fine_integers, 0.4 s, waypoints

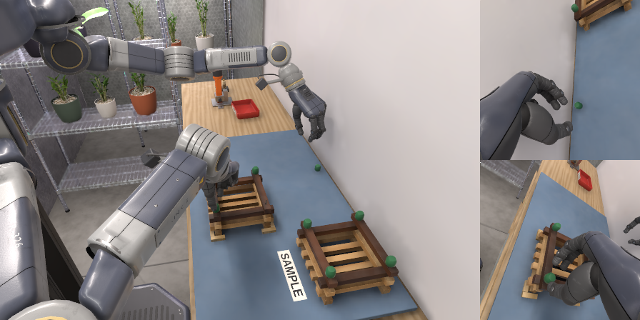R 392 -90 123, 0 0 -100, 25 97 0, 27, tips 15 25 125, 24 67 125, 6 68 125, -10 41 60, -22 40 55. L 687 122 130, 10 6 -99, -50 87 0, 27, tips 15 -26 125, 24 -68 125, 7 -67 125, -10 -40 66, -21 -39 60. Base. Camera 373 -596 586, 13 80 -58, 98 -18 -3
39229,-9017,12296,4023,31146,23,2719,1454,2547,12478,2368,6715,12518,571,6816,12546,-1003,4073,5978,-2200,3987,5465,68672,12210,12998,-7830,29228,500,2652,1490,-2620,12480,2355,-6800,12547,663,-6746,12498,-980,-3998,6571,-2142,-3942,5960,0,0,0

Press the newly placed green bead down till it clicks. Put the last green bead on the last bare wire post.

39800,-7405,12246,4029,31149,12,2704,1465,2583,12482,2367,6742,12518,671,6832,12548,-995,4130,6498,-2088,3870,5866,71890,8979,7250,-7626,28516,728,2676,1518,-2584,12463,2352,-6806,12545,666,-6753,12499,-984,-3990,6566,-2088,-3955,5905,15,14,3
